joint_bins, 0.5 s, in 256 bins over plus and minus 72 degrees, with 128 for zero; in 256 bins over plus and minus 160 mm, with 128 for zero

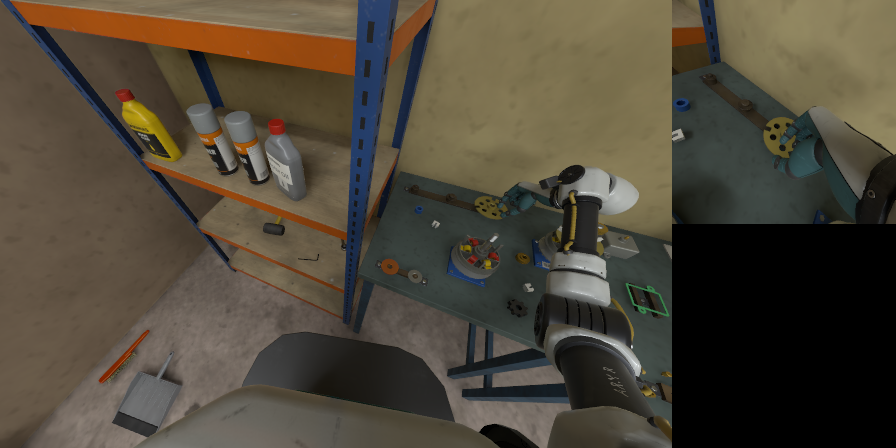R joints 43 32 66 49 -75 -8, 611 -431 79, 1 30 -95, 100 1 2, 10, tips 15 29 124, 15 65 125, 7 43 74, -10 40 66, -21 39 60. Torso joints 360. Base. Head 9 51. Camera 83 2 604, 60 10 -79, 15 -99 -1

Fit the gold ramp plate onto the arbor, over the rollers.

126 128 132 128 127 130 26 128 128 128 128 128 128 128 128 128 128 128 128 128 128 128 128 148 96 134 128 128
